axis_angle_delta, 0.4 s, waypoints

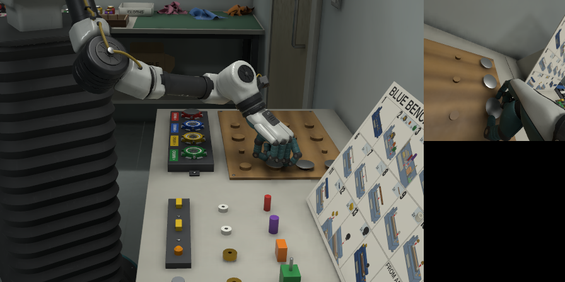R 339 -582 5, 0 0 -100, 41 -91 0, 24, tips 16 19 107, 16 73 108, 6 43 71, -10 40 63, -21 39 57. Base. Camera -411 -1452 551, 50 77 -39, 84 -54 2

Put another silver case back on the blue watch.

position: -0.2 1.2 2.2; rotation: -0.02 -0.06 1.00 0.1; gripper: 2.2; thumb: 0.0 0.1 0.0; index: 0.0 -0.3 -0.1; middle: 0.0 0.0 -0.2; ring: 0.0 0.0 -0.1; little: 0.0 0.1 -0.1
base: 0.0 0.0 0.0
